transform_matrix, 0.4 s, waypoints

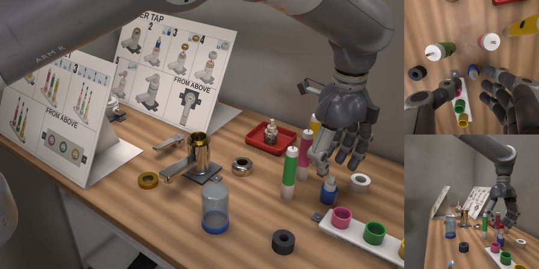R 576 -480 113, 0 0 -100, 89 -46 0, 38, tips 0 -32 176, 30 29 178, 0 29 178, -30 28 178. Base. Camera -111 -482 616, 76 33 -56, 38 -93 -2
matrix: 0.464 0.886 -0.004 0.576 0.886 -0.464 -0.001 -0.480 -0.002 -0.003 -1.000 0.113; gripper: 0.038; thumb: 0.000 -0.032 0.176; index: 0.030 0.029 0.178; middle: 0.000 0.029 0.178; ring: -0.030 0.028 0.178
base: 0.000 0.000 0.000

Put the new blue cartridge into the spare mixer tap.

matrix: 0.461 0.887 0.003 0.579 0.887 -0.461 -0.001 -0.486 0.001 0.003 -1.000 0.062; gripper: 0.037; thumb: 0.000 -0.031 0.176
